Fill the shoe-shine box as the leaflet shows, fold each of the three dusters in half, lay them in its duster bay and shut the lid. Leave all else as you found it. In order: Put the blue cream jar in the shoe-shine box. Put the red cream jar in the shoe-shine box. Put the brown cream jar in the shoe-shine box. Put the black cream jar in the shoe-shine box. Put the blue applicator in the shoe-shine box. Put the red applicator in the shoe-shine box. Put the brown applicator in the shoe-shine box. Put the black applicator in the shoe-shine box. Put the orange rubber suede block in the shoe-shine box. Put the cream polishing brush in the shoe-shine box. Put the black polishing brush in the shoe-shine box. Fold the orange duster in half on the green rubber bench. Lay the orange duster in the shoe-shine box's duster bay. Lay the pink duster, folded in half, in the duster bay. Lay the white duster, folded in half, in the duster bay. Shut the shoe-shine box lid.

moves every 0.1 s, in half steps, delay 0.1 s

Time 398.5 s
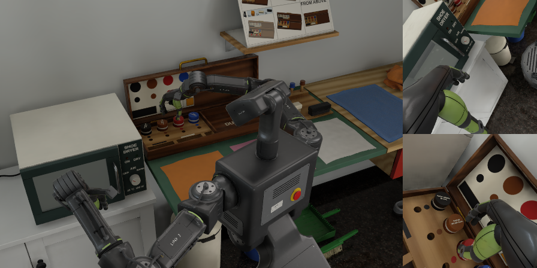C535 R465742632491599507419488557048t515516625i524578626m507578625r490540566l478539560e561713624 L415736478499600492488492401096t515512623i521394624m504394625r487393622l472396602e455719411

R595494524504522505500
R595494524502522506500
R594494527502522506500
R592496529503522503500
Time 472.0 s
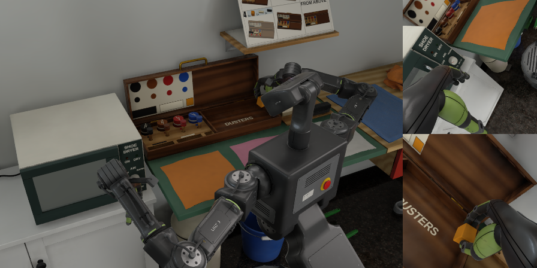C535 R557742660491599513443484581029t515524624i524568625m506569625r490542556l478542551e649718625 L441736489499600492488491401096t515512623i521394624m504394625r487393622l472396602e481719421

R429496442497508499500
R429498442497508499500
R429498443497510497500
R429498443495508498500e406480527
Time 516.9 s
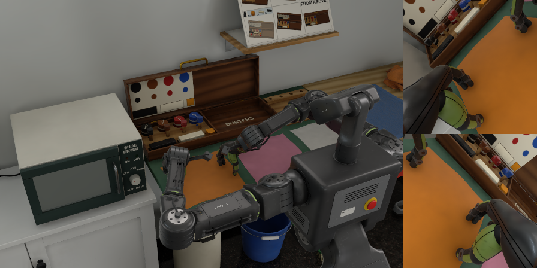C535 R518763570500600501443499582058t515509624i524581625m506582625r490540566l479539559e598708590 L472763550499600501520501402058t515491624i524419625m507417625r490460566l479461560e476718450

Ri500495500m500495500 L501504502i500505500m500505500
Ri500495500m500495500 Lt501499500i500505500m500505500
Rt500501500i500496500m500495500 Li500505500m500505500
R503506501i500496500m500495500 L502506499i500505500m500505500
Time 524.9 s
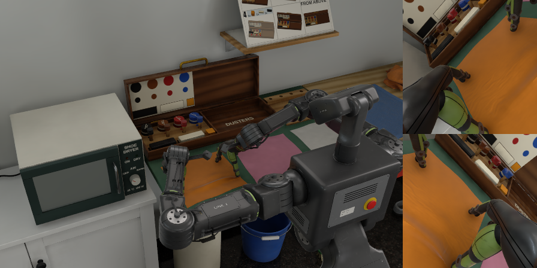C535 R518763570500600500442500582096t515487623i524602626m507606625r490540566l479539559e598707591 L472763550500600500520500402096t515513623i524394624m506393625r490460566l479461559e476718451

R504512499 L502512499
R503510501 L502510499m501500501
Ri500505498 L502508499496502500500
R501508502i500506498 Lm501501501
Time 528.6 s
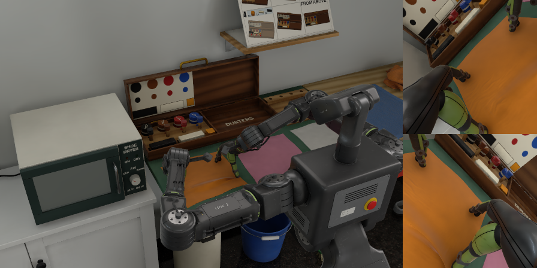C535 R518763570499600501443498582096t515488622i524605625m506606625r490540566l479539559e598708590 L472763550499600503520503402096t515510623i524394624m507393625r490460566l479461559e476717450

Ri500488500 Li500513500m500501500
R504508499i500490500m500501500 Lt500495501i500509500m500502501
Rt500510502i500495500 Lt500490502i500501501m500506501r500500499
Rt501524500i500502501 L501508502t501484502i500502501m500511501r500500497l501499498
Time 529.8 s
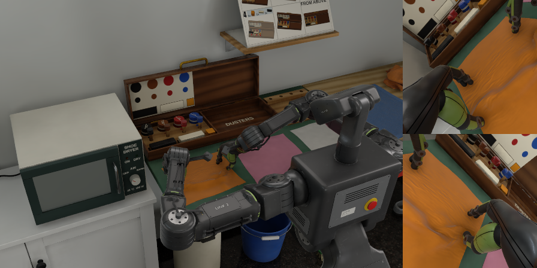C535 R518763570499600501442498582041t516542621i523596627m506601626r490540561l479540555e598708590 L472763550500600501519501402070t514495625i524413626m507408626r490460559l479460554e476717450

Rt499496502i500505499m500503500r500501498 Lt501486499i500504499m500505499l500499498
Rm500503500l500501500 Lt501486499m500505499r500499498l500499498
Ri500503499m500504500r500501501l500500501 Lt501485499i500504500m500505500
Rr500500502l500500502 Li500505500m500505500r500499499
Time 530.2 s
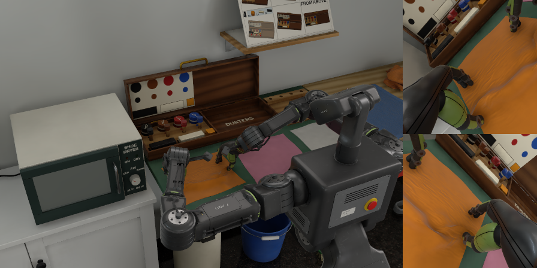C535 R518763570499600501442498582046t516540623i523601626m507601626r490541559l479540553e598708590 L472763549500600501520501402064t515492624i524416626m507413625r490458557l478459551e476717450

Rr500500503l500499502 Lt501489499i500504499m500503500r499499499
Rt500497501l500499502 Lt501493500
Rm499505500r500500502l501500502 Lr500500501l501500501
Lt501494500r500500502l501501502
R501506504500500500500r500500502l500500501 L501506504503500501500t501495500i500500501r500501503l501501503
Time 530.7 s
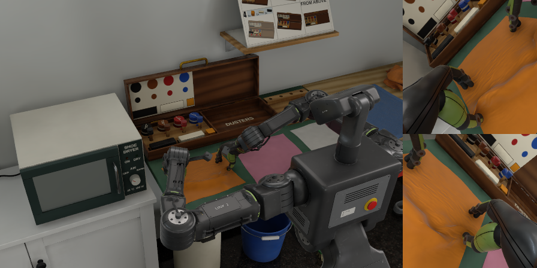C535 R518763570499600501442498582046t516540623i523602626m507601626r490541563l479540557e598708590 L472763549500600501520501402057t515490624i524420625m507416625r490458557l479459552e476717450

R503506503506500504500l500500501 L501502504510500503500i500499501r500501504l500501503
R504504500509500507500 L500500500514500503500t501495500r500501504l500501503
R506504493508500505500t499475503i500490501m500483500r500500502l500500502 L502502495t501503500i500494500m500497501r500501506l500501505
R508506488t500461501i500486500m500483500 L505504492t500504500i500494500
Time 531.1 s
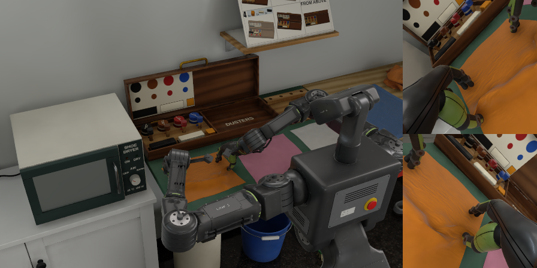C535 R518763570495600506443492582049t516540623i523601626m506605626r490541564l479540558e598707590 L472763549498600507520507402058t515490624i524419626m507416625r490459561l478460555e478717448

R500500504497500499500t500456499m500486499 L500500504500500500500t500506500r500501503l501501503
R500502504t500456497r500499501 Lt501507500r500500502
Rt500464496 L501500502500500500500t501506500r500500501
Lt500504500
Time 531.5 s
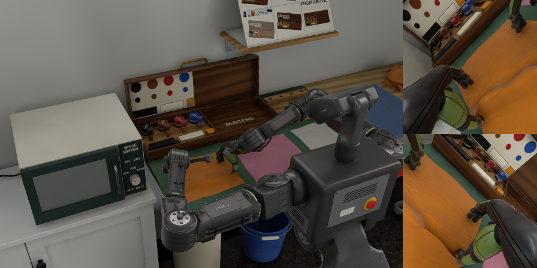C535 R518762571495600506443492582071t516502623i523588626m506588625r491540566l478540559e598707590 L472762550499600506519507402065t515493624i524413626m507413626r490460566l479461559e478716447

Rt499488497
Rt499497499
Rt499504500 L502500499
Rt499506500
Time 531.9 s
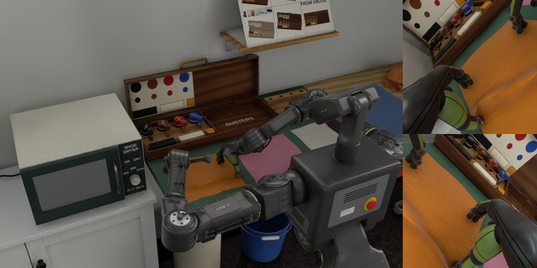C535 R518763570495600505443493582085t516488621i523588626m506587625r491540566l478540559e598707590 L472762550499600507519507402066t515494624i524413626m507413626r490460566l479461559e478716447

Rt499508500
Rt499506501
Rt499505501
Rt499505501
hold
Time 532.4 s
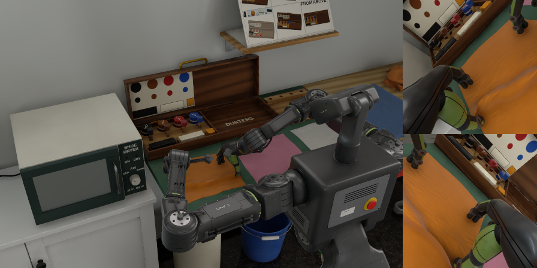C535 R518763570496600505443493582079t515494621i523588626m506587625r491540566l478540559e598707590 L472762550498600506519507402066t515494624i524413626m507413626r490460566l479461559e478716447

Rt498506501
hold
Rt498506501
Rt499502501i500498500m500498500 Lt501500500i500502500m500502500
R500498506t500504502i500489500m500488500 L501494502t500489500i500511500m500511500
R500490506500500500500t501505502i500489500e498510501 L501486502497500499500t500496500i500501500m500502499r500500499
R500480506499500498500t501510502i500501500m501500500r500500499e501508502 L500476506t500499500i500501500m500502500r500500501
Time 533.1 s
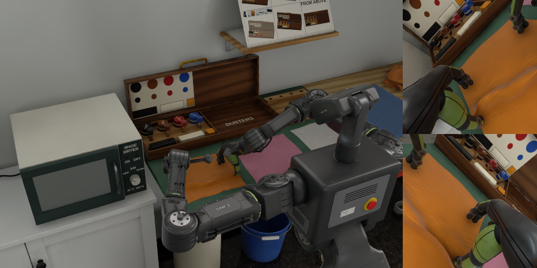C535 R518763570496600505443493582074t514496623i523584626m506584625r491540566l478540559e598707590 L472762549499600506519506402061t515492624i524416626m507416626r490460566l479461559e478716447

R500474506497500497500t501503500i500501500m500501500 L499470509496500500500t500497500i500505500m500504500r500500501
R496474517496500495500t500511500i500497500m500498500 L493474522494500500500i500504500m500505500r500500501
R489482532494500496500t500511500i500496500 L485484540491500499500i500505500m500505500
R481492546492500495500t500512500i500496500r500500501 L480494555490500497500t500496500i500503500r500500499
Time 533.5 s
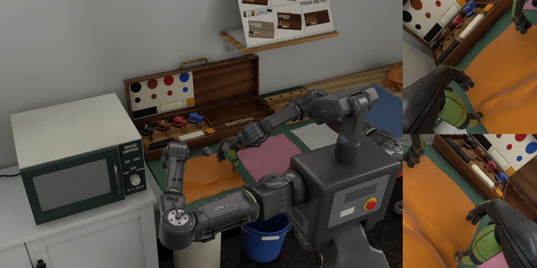C535 R517758572498600503442497582061t515504624i523580626m506579625r491540566l478540559e599707591 L471757552499600503519503402050t515487625i524422626m507422626r490460567l479461559e476718451

R478498555491500493500t500502500i500497500m500498500r499500500 L477498562490500497500i500503499m500502499
R481504550492500495500t500500499i500498500m500499500 L481504556491500499500t500499500i500501500m500501500
R484508538494500496500t500502500i500498500m500499500 L485506544492500501500t500499500
R493512522497500499500t500509499i500496499m500497499r500501499l501500499 L492512524t500499500m500499500
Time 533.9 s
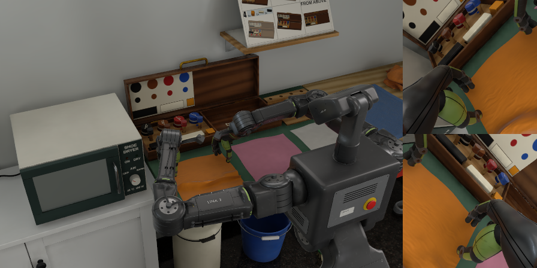C535 R513758582503600496442505582048t515513624i523575626m506575625r490540566l478540559e599708591 L466757564502600495519495402044t515483625i524425625m507425625r490460566l479461559e470722468

R500518506t500501500i500500499m500501500r500501500l500499500e496524501 L497518510498500501500
R504518499t500502500i500502500r500500501e496524501 L502520499
R502512499500500500500r500500501e496518500 L504514499
R503506501e497508499 L502508499
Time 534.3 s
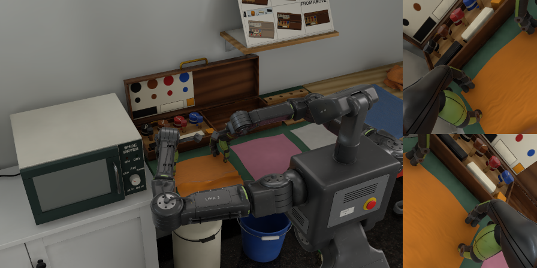C535 R512762585504600495442507581044t515517624i523575625m506576625r490540566l478539559e598713591 L465762567501600493519493402044t515483625i524424626m507424625r490460566l479461559e469724472

Rl501500500 L502502499
hold
hold
hold
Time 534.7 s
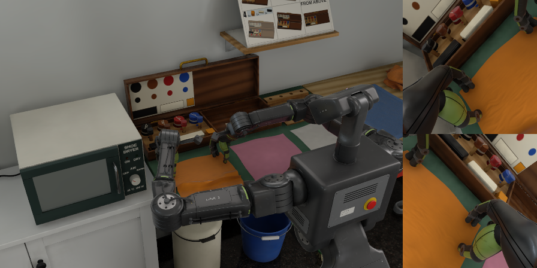C535 R512762585504600495442506581043t515518624i524576625m506576625r490540566l479539559e598713591 L465762567501600493519493402044t515483625i524424625m507424625r490460566l479461559e469724472

hold
R504502499i501500500 Li500500499
L502502499
hold
Ri500501500
hold
R501502497 Li500500501m500500501
hold
R501504502 L501502502
R498502507 L498502507
R498502511m501500501 L497502510
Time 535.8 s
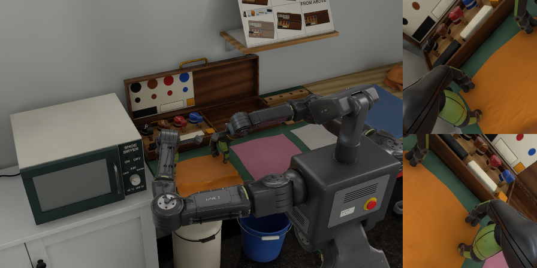C535 R511763585504600495442506581042t515518624i524574625m506575625r490540566l479539559e598713591 L465762567501600494519493402042t515483625i524425625m507425625r490460566l479461559e469724472

R497504514 L496502512m499498501
R495504515 L495502515
R496504517i500504501m500503501 L495502515i500495501m499497501
R496504517i500505501m500504501 L495502515m500496501
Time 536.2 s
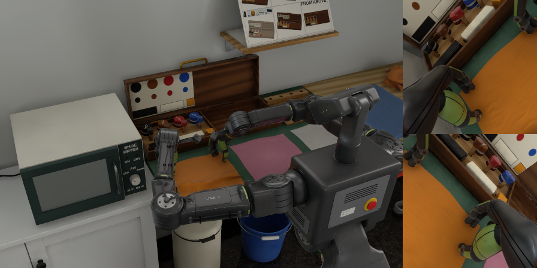C535 R510763587504600495442506581040t515518624i524573625m507573625r490540566l479539559e598713591 L464763569501600493519493402041t515483625i524428625m506427625r490460566l479461559e468724474

R496504517i500506501m500505501 L495502515i500494501m500495501
R496504517i500507501m500505501 L495502515i500493500
R497504516i501508501m500505501 L495502515m500495501
R496504517m500505501 L495504515i500493500
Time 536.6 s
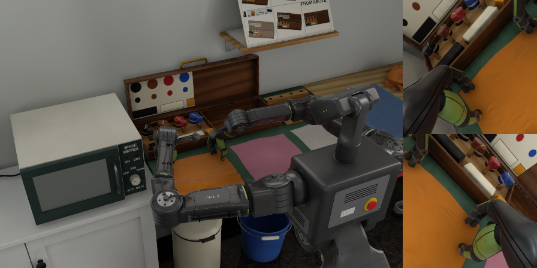C535 R509763590504600495442507581041t515518624i523573625m507574625r490540566l479539559e597714591 L463762572501600493519493402042t515482625i523427625m506425625r490460566l479461559e468725477

R496506517i501508501m500505501 L496502517m501495501
R498506511 L496502512
R499506509i501508501
Ri501509501 Lm500495501
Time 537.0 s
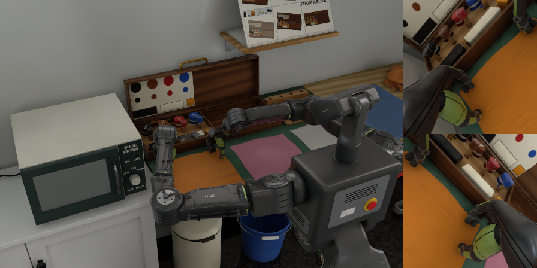C535 R508762592504600495442506581042t515518624i524574625m506575625r490540566l479539559e597714590 L462762574501600493519493402044t515482625i523423625m507424625r490460566l479461559e468726479

Rm500504501
hold
R503498503i500510501 L501496502i501497501
R504490500 L502488499
R507484489501500502500 L509482490503500501500i501499501
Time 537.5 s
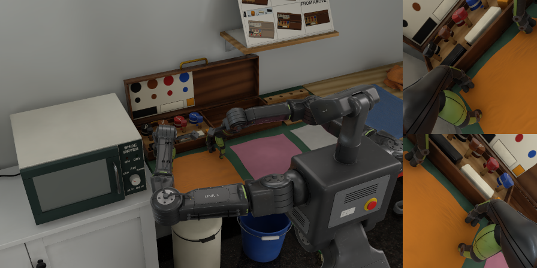C535 R508762592504600495442506581045t515518624i524577626m507577626r490540566l479539559e597714590 L462762574501600493519493402045t515482625i523422625m506423626r490460566l479461559e468726479

R512482474503500503500i500500499m500498500 L516480475507500502500i500503500m500502500
R518482463506500504500i500494499m500497499 L520482462509500501500i499504499m500504499
R520486458508500505500i500493499m500497499 L521486460509500501500
R519492459508500505500 L521492460509500501500
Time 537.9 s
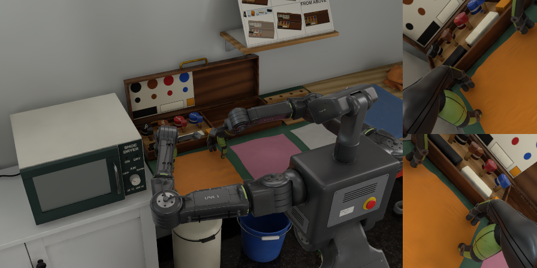C535 R510760588502600497442504582047t515518624i524581626m507578626r490540566l479539559e598711591 L464759570501600497519497402045t515482625i524423626m506422626r490460566l479461559e468724473

R517498461508500505500 L522496462510500503500
R517500461507500506500i500499500 L522500462510500503500
R519502461507500506500 L521504460509500501500
R519506461506500504500 L519506461509500501500
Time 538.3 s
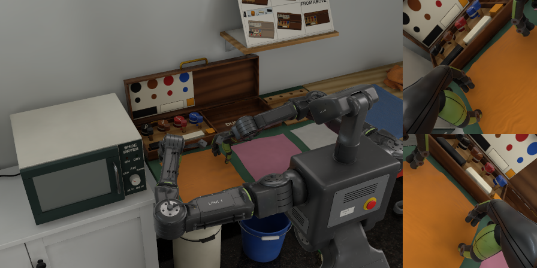C535 R514759579497600504442495582044t515518624i524576625m507576625r490540566l479539559e599709592 L469759561499600505519505402044t515482625i523424625m506424625r490460566l479461559e473720458

R517508461508500503500 L520508462509500501500
R515510471506500504500 L515510473
R509512484 L509512484503500501500
R504512494 L504510494
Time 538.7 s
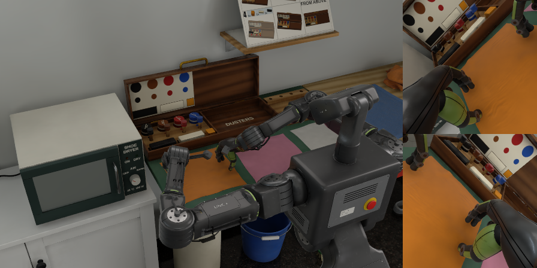C535 R517761572494599509443489581043t515518624i524576625m507576625r490540566l479539559e598709591 L472761554498599510519510402044t515482625i523424625m506424625r490460566l479461559e477716450

hold
Rt500499500
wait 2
R503502501
Rt500498501 L503502501
R501504504 L500502504
R499504509 L499502509
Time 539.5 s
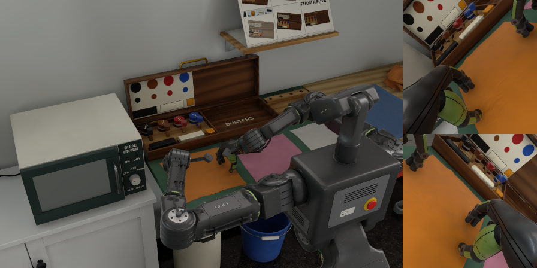C535 R517762572494599508443490581043t515519624i524576625m507576625r490540566l479539559e598710591 L472762554498599510519511402044t515482624i523424625m506424625r490460566l479461559e477716449

R497504514 L496502512
R495504515t500499500 L495502515t500498500
R496504517 L494502517t499496499
R496504519 L494502517t499494499
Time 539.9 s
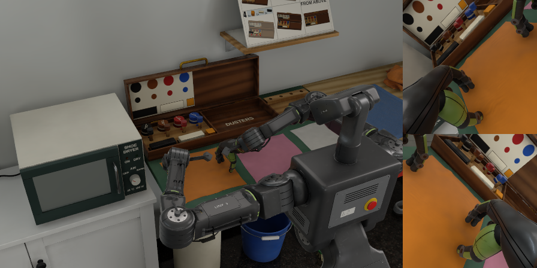C535 R516762573494599508443490581048t515514625i524576625m507576625r490540566l479539559e598710591 L471762555498599510519510402048t516486625i523424625m506424625r490460566l479461559e476717451

R496504519t499506499 L495500515t499493499
R496502519t499508499 L495500515t499493500
R496502519t499510499 L496500517t499494500
R496502517 L497500514t500497500
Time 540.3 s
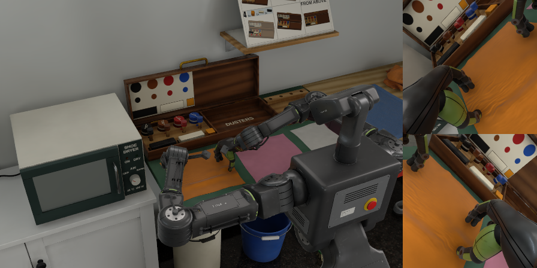C535 R515762576494600508443490581048t515514624i524576625m507576625r490540566l479539559e599710591 L470762558498599510519510402043t515482624i523424625m506424625r490460566l479461559e474718454

R495502515t499507500 L494500513
R496502517 L495500515
R496502517 L495500515
R497502516t500506499 L497500514
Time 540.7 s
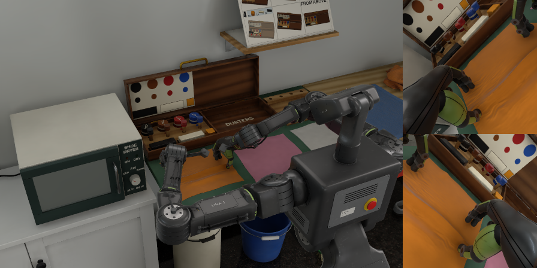C535 R514762579494600508443490581044t515517625i524576625m507576625r490540566l479539559e599710592 L469762561498599510519510402042t515481624i523424625m506424625r490460566l479461559e473719457

R498502511 L497500510t500498500
hold
hold
Lt500498500
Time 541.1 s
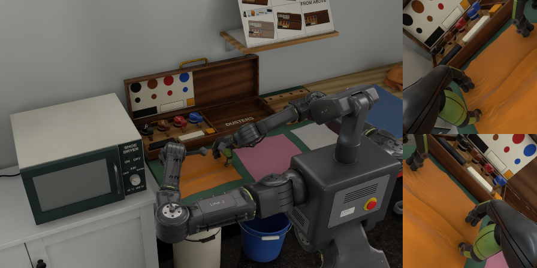C535 R513762580494600508443490581042t515520624i524576625m507576625r490540566l479539559e599710592 L468762562498599510519510402043t515482624i523424625m506424625r490460566l479461559e473720458

R501502504499500498500t500503500 L501502504497500499500
R500504504496500495500t500502500 L501506504493500498500
R500506504493500494500 L501506504490500497500
R500506504492500495500t499501500 L500506504490500497500t501498500
R500508504492500495500 L500506504491500499500t501499500
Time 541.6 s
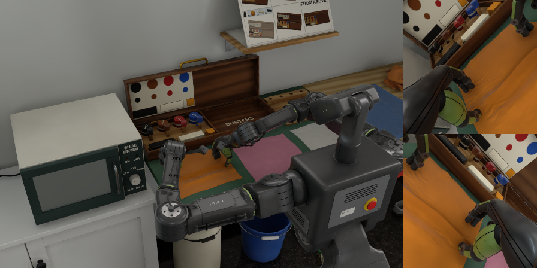C535 R513763580497600505442494582042t515520624i524576625m507576625r490540566l479539559e598710591 L468763562499600506520506402043t515481624i523424625m506424625r490460566l479461559e472721460

R500506504494500496500 L501506504491500499500
R501506504497500497500t499500501 L501504502493500498500
L501504502
hold
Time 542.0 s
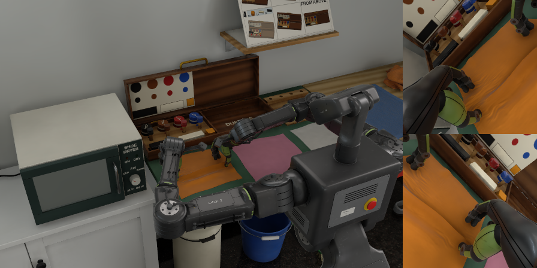C535 R513763581500600500442500582042t515519624i524576625m507576625r490540566l479539559e598711591 L468763563500600500520500402043t515482624i523424625m506424625r490460566l479461559e471722464

R503506501500500500500t499500500 L502506499
Rt499499500 Lt500499500i501499501
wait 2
Rt499498500 Lm500499501
hold
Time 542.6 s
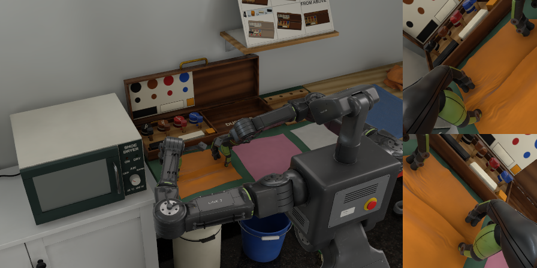C535 R513763581500600500442500582042t515519625i524576625m507576625r490540566l479539559e598711591 L468763563500600500520500402042t515482624i524425626m507424625r490460566l479461559e471722464

R503506501499500498500
R503506501497500497500t499498500 L502506499500502500500i500498500
R503508501497500497500t499497500
L504508499t499500500
R503506501t500499500
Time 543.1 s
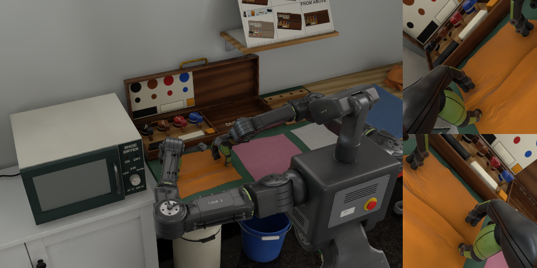C535 R513763581501600499443502582043t514518624i524576625m507576625r490540566l479539559e598711591 L468763563500600501519501402043t516482624i524424626m506424625r490460566l479461559e471722463

Rt501501500i500500501m500500501
hold
L503506501
Rm499501501
R503508501i500501500
Rt500503500i500497500m500498500 Lt499497500i500502500m500502501
Rt500512500i500488500m500488500 Lt500488500i500512500m500512500
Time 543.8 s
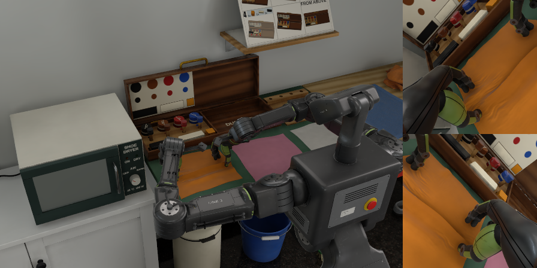C535 R513763581501600499442501582043t515518624i524575625m506575625r490540566l479539559e598711591 L468763563500600501519501402043t515482624i524424626m506425625r490460566l479461559e471722463

Rt500512500 L502508499i500513500
Rt500503499i500497499m500497499 Lt500497499i500502499m500503499
R506508493t500509498i499493498m499493498r500500498l500501499 L504508494t501492498i499503499m500508498r500500499l500500499
Rt501514496i499490497m499491497r500500497l501500497 Lt501487496i499505498m500511497r500500497l500500497
